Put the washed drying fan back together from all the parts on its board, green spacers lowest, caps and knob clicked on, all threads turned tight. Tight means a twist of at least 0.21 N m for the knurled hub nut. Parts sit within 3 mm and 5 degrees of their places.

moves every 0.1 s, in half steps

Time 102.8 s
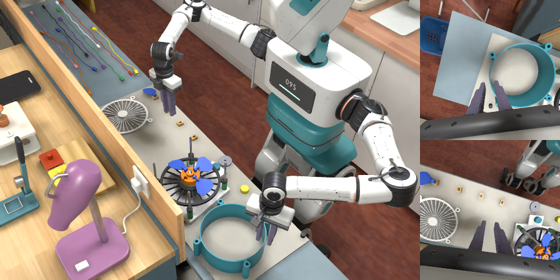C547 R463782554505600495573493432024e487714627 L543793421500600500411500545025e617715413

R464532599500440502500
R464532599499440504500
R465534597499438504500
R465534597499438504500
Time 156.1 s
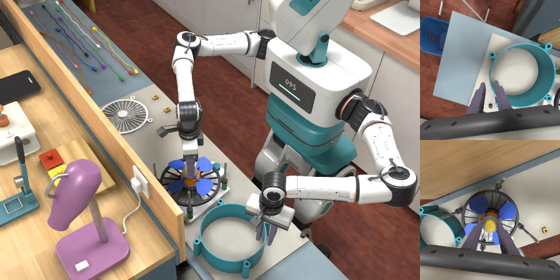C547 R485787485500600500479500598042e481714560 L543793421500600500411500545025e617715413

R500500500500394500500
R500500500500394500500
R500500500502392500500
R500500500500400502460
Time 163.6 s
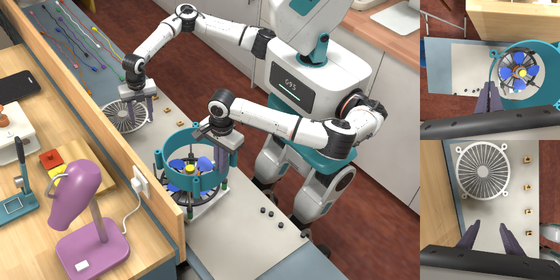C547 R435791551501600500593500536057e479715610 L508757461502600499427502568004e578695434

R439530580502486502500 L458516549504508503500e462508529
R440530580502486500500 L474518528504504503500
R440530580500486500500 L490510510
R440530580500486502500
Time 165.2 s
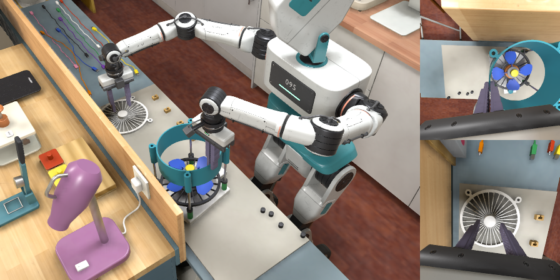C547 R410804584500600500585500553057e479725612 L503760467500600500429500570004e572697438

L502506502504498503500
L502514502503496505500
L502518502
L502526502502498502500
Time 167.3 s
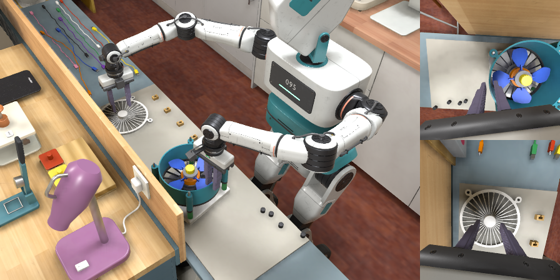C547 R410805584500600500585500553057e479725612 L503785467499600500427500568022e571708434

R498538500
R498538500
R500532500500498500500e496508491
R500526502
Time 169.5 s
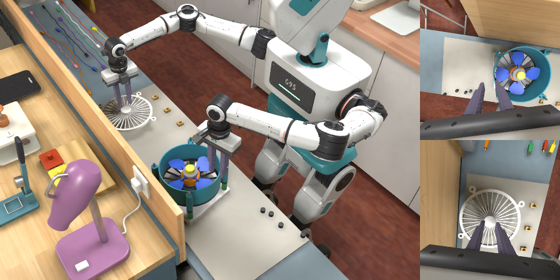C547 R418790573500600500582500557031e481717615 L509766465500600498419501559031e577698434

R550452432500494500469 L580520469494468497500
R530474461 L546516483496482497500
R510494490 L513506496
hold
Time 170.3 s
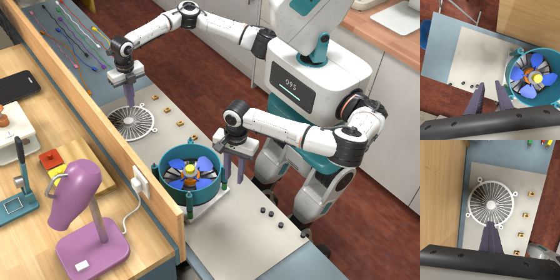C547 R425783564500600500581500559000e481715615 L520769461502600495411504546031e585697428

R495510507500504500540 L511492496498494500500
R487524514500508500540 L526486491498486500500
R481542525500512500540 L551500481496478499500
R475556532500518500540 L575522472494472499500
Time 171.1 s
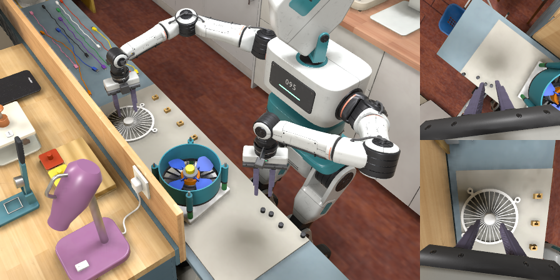C547 R418801573501600500590499543057e479722613 L543776453505599489401506514031e604698420

R497516504 L583556469492464500500
L583558469490464500500
R500500500500500500500 L579562471490462500500
L577564470489464502500
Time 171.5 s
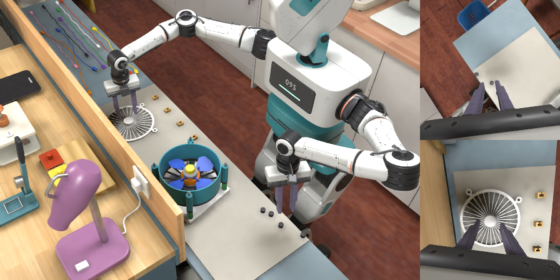C547 R417804573500600500591500541057e479723614 L562789446507598483401505486031e618705415

L573564471489466502500
L566562476491468502500e551554488
L546550485493474503500e536554491
L526534491496484501500e519540496
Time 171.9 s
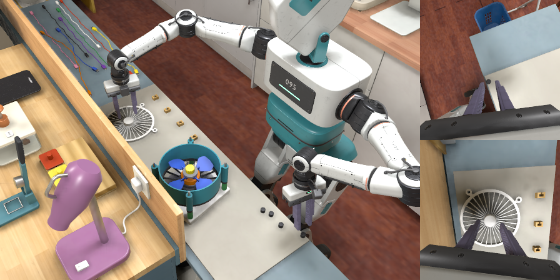C547 R418804573500600500591500540057e479723614 L578804440510597479409500459031e629716413

L511518494496492499500e509522496
L502506498498498500500e498508500
hold
hold
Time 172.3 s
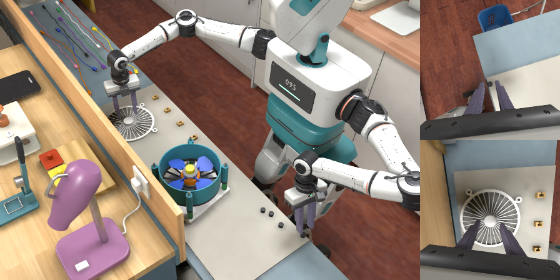C547 R418804573500600500591500540057e479723614 L579807439511597478410500456031e630718412

R500514500
R502530502
R500538502
R500536500
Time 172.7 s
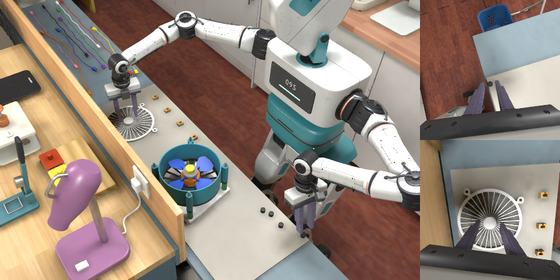C547 R418809573500600500591500540057e479725613 L579807439511597478410500456031e630718412

R500532498
R500528500
R500516500
hold
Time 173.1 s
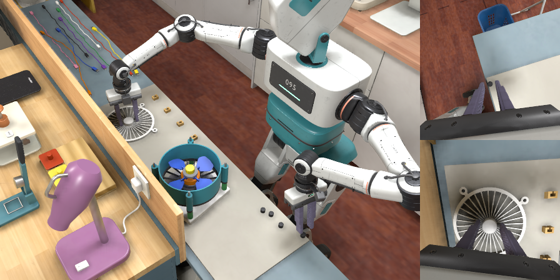C547 R418815573500600500591500540057e479728612 L579807439511597478410500456031e630718412

hold
R500500500500500500460
R500500500500500500460
R500500500500500500460
hold
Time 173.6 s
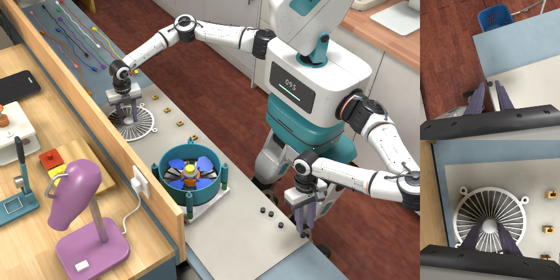C547 R418815573500600500591500540046e479728612 L579807439511597478410500456031e630718412

R500500500500500500460
hold
R500496500
R500482500
R500464498500498500500
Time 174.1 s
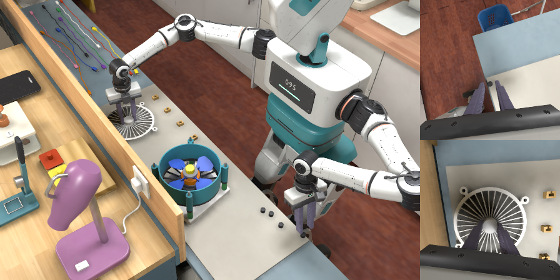C547 R418813573500600500591500541041e479727613 L579807439511597478410500456031e630718412

R506438491500496500500e505468507
R514418480500494500500
R525412468500492500500
R535418456500492498500
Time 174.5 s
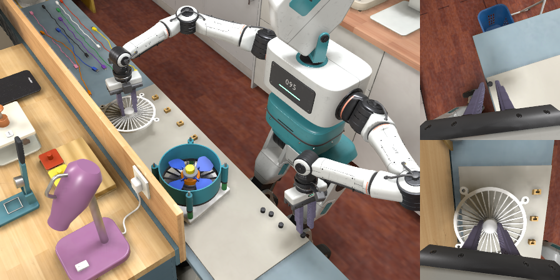C547 R422795568500600500589501545041e480720615 L579807439511597478410500456031e629718412

R543426445500492498500
R547436436500490500500
R552444431500490500500
R555452427500492498500
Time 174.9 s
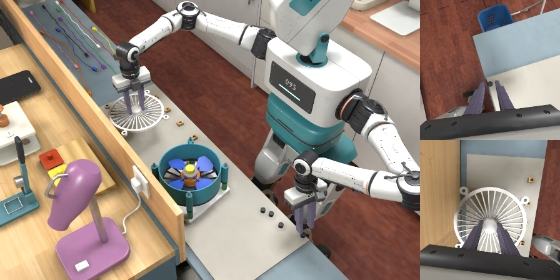C547 R433781553499600500586500551041e480714613 L579807439511597478410500456031e629718412

R557460426500492498500e496474469
R558466424500492500500e496474467
R560470422498492500500e495478462
R561474420498490498500e494482456
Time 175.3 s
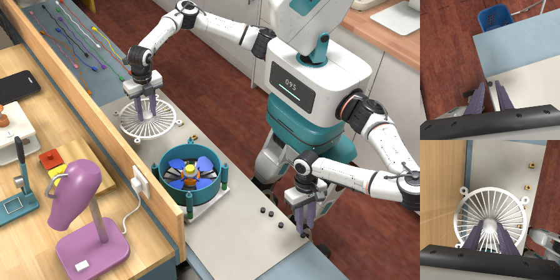C547 R446774536500600500582500557041e479709605 L579807439511597478410500456031e629718412

R561478420500490498500e496482450
R559482420500492500500e497482444
R560484420498492500500e499482443
R561486420498492500500e501484441
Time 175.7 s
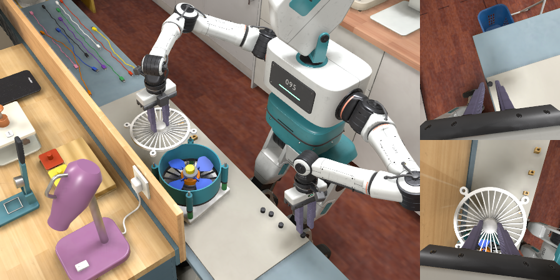C547 R459770519500600500578500562041e479705593 L579807439511597478410500456031e629718412

R561488418498492500500e503486433
R561490418500492500500e506490430
R561492418500492500500e512486429
R562496421498490500500
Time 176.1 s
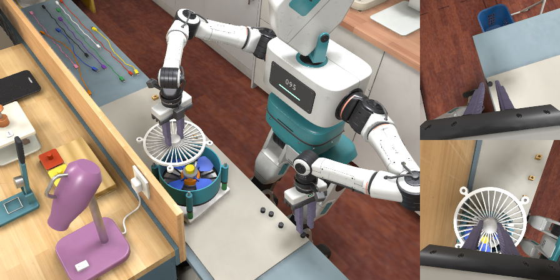C547 R473768500500600500574500567041e480702577 L579807439511597478410500456031e629718412

R560496424498490500500
R553498429500492500500
R539500445
R527500465498498500500
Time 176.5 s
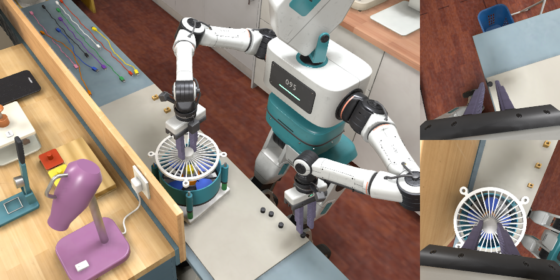C547 R483768486500600501571500571041e484701562 L579807439511597478410500456031e629718412

R513500484498498500500
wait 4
R500498500
hold
hold
hold
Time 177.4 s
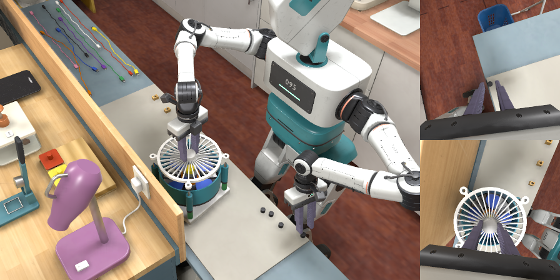C547 R484768485500600500570500571041e485701560 L579807439511597478410500456031e630718412

R500512500
R500526500
R500530500
R500524500500498500500
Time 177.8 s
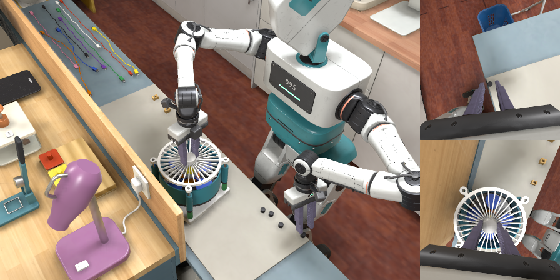C547 R484773485500600500570500571041e484703560 L579807439511597478410500456031e630718412

R500520500
R500520500
R500520500
R500518500
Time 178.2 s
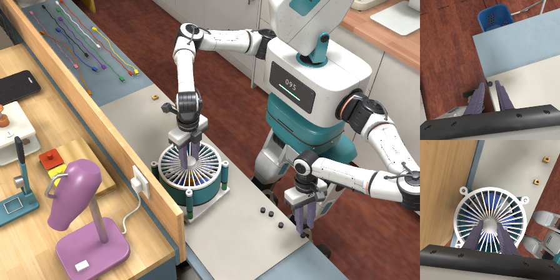C547 R485778485500600500570500572041e483705560 L579807439511597478410500456031e630718412

R500510500
hold
hold
R500500500500500500513 L502510500
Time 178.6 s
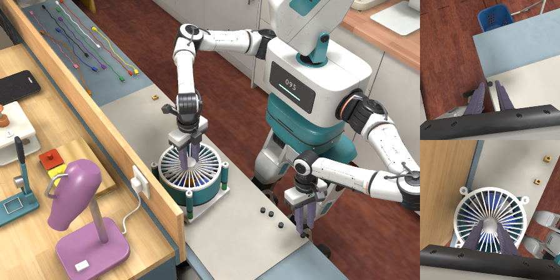C547 R485779485500600500570500572041e483706560 L579807439511597478410500456031e630718412

L502522500
L502530500
L500532500
L500528500
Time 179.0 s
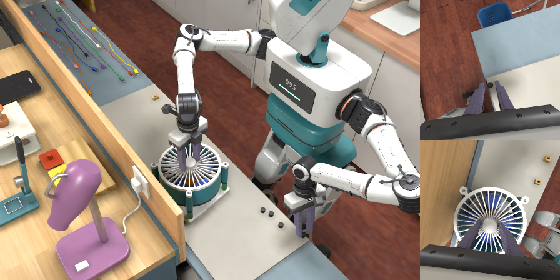C547 R484779485500600500570500572054e483706560 L579813439511597478410500456031e628721412

L500522500500500500469
L500512500
hold
hold
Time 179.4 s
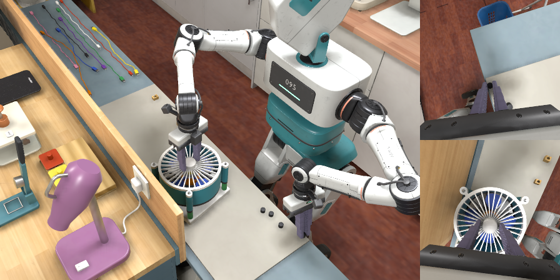C547 R484779485500600500570500572054e483706560 L579816439511597478410500456015e627722412

R500498500 L500496500
R500484500 L500482500
R497468504500496500472 L498464502500498500500
R489462524500484500500 L486440509
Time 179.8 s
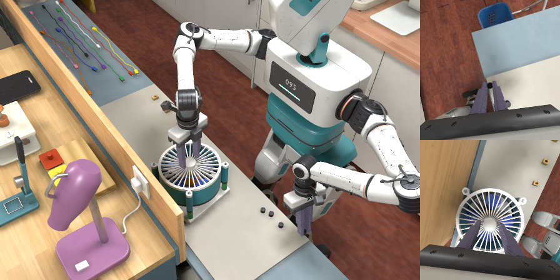C547 R484774486500600500568500574054e483705560 L579810440511597478411500455015e628721412

R478466549500470500500 L474422517500496500500
R467482573500458500500e481492574 L460418529500494500500
R460498590500450500500e480500590 L448424539
R456508597500446500500 L436432545500496498500
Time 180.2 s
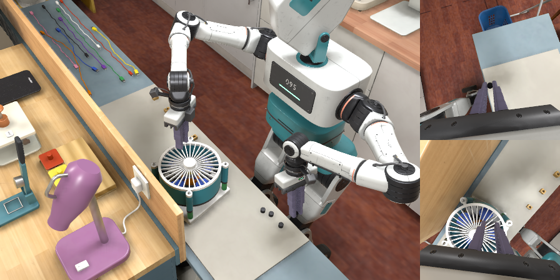C547 R476771503500600499539501592026e480703576 L569792447512597478412500452015e619712413

R456514599502446498500 L432442548500494498500
R456520597502448498500 L427450551500494500500
R457524595502448500500 L424454552500496502500
R457526594502446500500 L424460556502496502500
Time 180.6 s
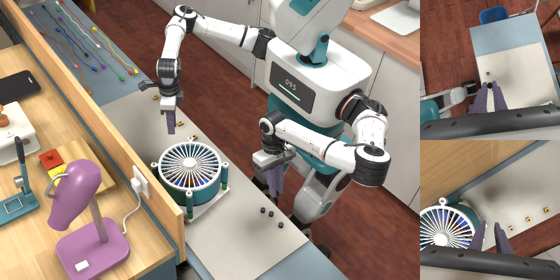C547 R467776525500600499499501600026e478709597 L552781458513597478414500449015e598703419

R457530594502446500500e511524580 L422464556502496500500e418472545
R460536592502448500500e516524576 L420468554500496500500e421476552
R460542588502448500500e517528571 L420472556500494502500e424482556
R461550582502448500500e518530563 L419474558500494502500
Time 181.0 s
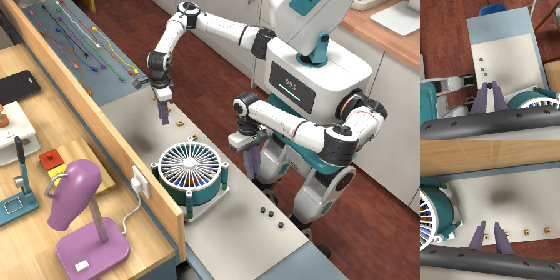C547 R457784545500600500460500592026e481715614 L535774471514597479416501445015e580698431

R468552571500452500500 L417476557500496502500
R481548547500464500500 L422480556500496502500
R489536522502476502500 L427484551
R496520507502486502500 L446488536502498502500
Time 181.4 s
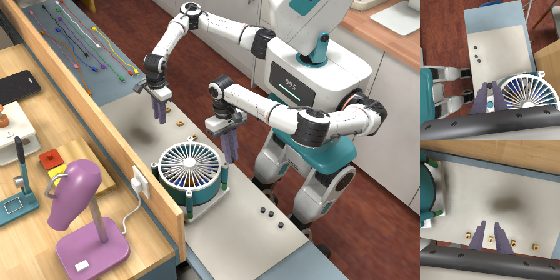C547 R454794554500600500439500579026e484720622 L518770483515597479418500443015e565698446

R500506502 L465494524
L484498511
L496500501500500500500
hold
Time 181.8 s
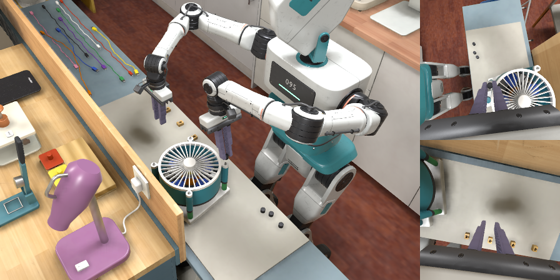C547 R454794554500600500438500578026e484721623 L515769485514597480418500442015e562698450

L500500500
hold
hold
hold
L500510500
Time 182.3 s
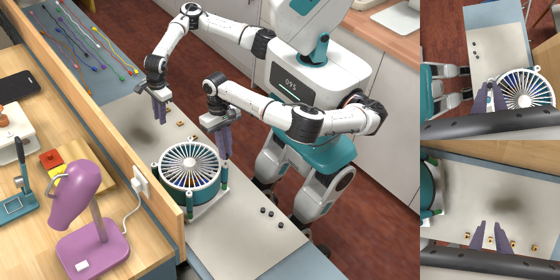C547 R454794554500600500438500578026e484721623 L515769485514597480418500442015e562698450

L500520500
L500524500
L500524500
L500520500
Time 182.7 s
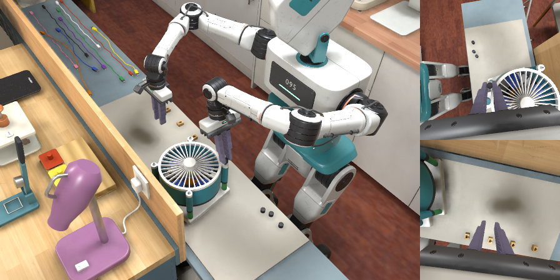C547 R454794554500600500438500578026e484721623 L515774485515597480418500442015e561701449

L500518500
L500522500
L500524500
L500528500
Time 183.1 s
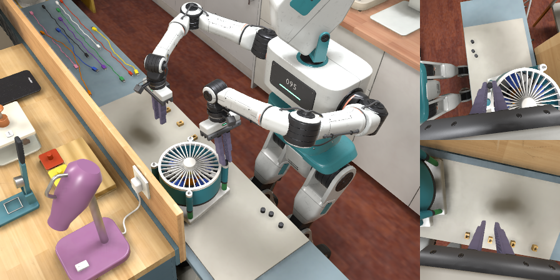C547 R454794554500600500438500578026e484721623 L515777485514597479418500442015e561702449

L500534498500500500500
L500536500
L500538500
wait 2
L500528500
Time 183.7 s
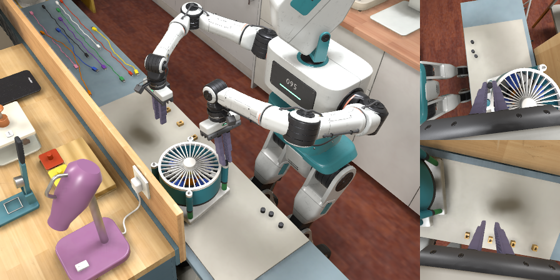C547 R454794554500600500438500578026e484721623 L515777485514597478418499442015e560702450

L500516500
L500506500
L500498500
L500496500
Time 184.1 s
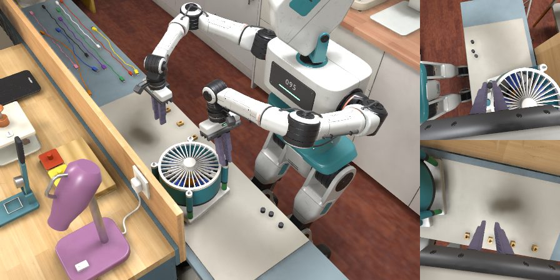C547 R454794554500600500438500578026e484721623 L515777485514597479418500442015e561702449

hold
hold
L500496500500500500512
hold
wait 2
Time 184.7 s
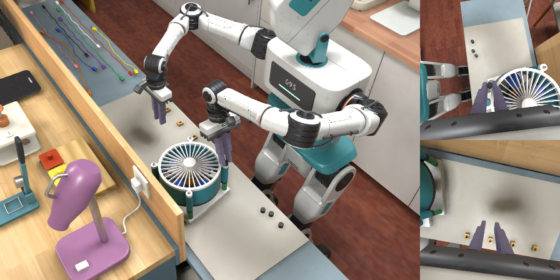C547 R454794554500600500438500579026e484721623 L515777485514597480418500442015e561702449

hold
hold
L500492500
L500478500
